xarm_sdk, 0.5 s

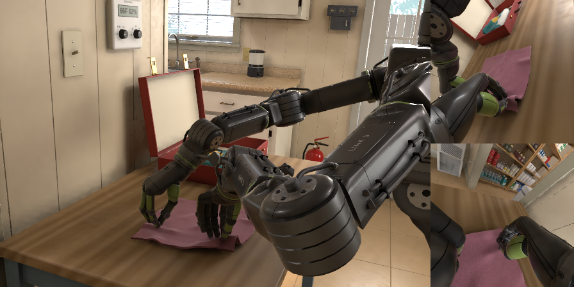R 530 173 30, 3 5 -100, 67 74 6, 0, tips 15 47 121, 21 54 125, 4 53 124, -13 51 122, -28 53 109. L 377 164 31, 2 0 -100, -67 74 -1, 0, tips 16 -44 121, 21 -58 125, 5 -57 124, -12 -55 121, -27 -57 109. Base. Camera 106 920 461, 35 -89 -27, -92 -38 4
right.set_servo_cartesian([529.8, 173.2, 29.7, 176.8, -0.8, 137.5])
right.set_gripper_position(0)
right.move_thumb(14.9, 47.3, 120.6)
right.move_index(21.4, 54.3, 124.7)
right.move_middle(4.3, 52.9, 123.7)
right.move_ring(-12.6, 51.2, 121.9)
right.move_little(-27.6, 52.8, 109.5)
left.set_servo_cartesian([377.4, 164.0, 30.8, -179.4, 0.8, -137.8])
left.set_gripper_position(0)
left.move_thumb(15.9, -44.0, 121.5)
left.move_index(20.9, -58.0, 125.1)
left.move_middle(4.6, -56.9, 123.7)
left.move_ring(-12.3, -54.7, 121.4)
left.move_little(-27.3, -57.2, 109.4)
base.move(0.0, 0.0, 0.0)

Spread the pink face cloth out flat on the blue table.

right.set_servo_cartesian([529.2, 167.9, 43.5, 176.4, -1.3, 139.5])
right.move_thumb(15.5, 42.5, 123.7)
right.move_index(20.5, 51.6, 124.9)
right.move_middle(4.2, 52.3, 124.5)
right.move_ring(-12.7, 50.9, 122.0)
right.move_little(-27.9, 53.0, 109.6)
left.set_servo_cartesian([377.9, 158.2, 44.1, -180.5, 1.5, -140.0])
left.move_thumb(16.5, -53.9, 118.2)
left.move_index(20.0, -49.4, 122.3)
left.move_middle(4.6, -54.4, 123.7)
left.move_ring(-12.3, -53.7, 121.4)
left.move_little(-27.3, -56.2, 109.4)
